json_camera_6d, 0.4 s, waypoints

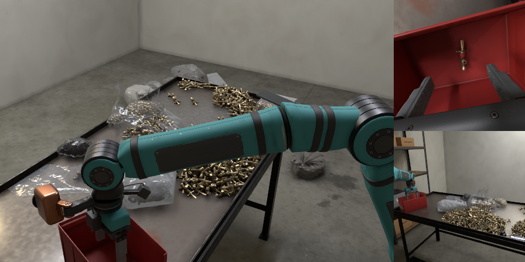R -198 266 956, -5 88 47, 64 39 -66, 85. Camera 792, 5 -88 -47
{"arm": {"position": [-0.198, 0.266, 0.956], "rotation": [0.763, -0.275, 0.585, 0.645, 0.387, -0.659], "gripper": 0.085}}

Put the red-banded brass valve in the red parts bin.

{"arm": {"position": [-0.193, 0.173, 0.906], "rotation": [0.763, -0.276, 0.584, 0.645, 0.386, -0.660], "gripper": 0.110}}
